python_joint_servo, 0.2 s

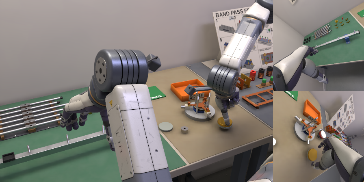R joints 112 6 -117 113 -81 100 -32, 393 -73 53, -24 -17 -96, 58 -82 0, 39, tips 15 10 125, 15 84 126, 6 44 74, -10 40 66, -22 39 59. L joints 22 78 18 116 80 -97 21, 438 446 241, 0 0 -100, -100 0 0, 96, tips 15 12 123, 21 -106 124, 4 -106 125, -13 -107 122, -28 -104 102. Torso joints 633. Base. Camera -7 771 665, 61 -62 -50, -72 -70 -1
right.servo_j([1.958, 0.101, -2.044, 1.967, -1.406, 1.743, -0.563])
right.gripper.move(0.039)
right.move_thumb(0.015, 0.010, 0.125)
right.move_index(0.015, 0.084, 0.126)
right.move_middle(0.006, 0.044, 0.074)
right.move_ring(-0.010, 0.040, 0.066)
right.move_little(-0.022, 0.039, 0.059)
left.servo_j([0.379, 1.353, 0.308, 2.017, 1.396, -1.692, 0.373])
left.gripper.move(0.096)
left.move_thumb(0.015, 0.012, 0.123)
left.move_index(0.021, -0.106, 0.124)
left.move_middle(0.004, -0.106, 0.125)
left.move_ring(-0.013, -0.107, 0.122)
left.move_little(-0.028, -0.104, 0.102)
torso.move(0.633)
base.move(0.000, 0.000, 0.000)

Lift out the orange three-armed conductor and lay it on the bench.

right.servo_j([1.978, 0.109, -2.028, 1.971, -1.388, 1.756, -0.573])
right.gripper.move(0.027)
right.move_thumb(0.015, 0.021, 0.125)
right.move_index(0.015, 0.073, 0.126)
right.move_middle(0.006, 0.043, 0.074)
left.servo_j([0.378, 1.352, 0.310, 2.017, 1.395, -1.693, 0.373])
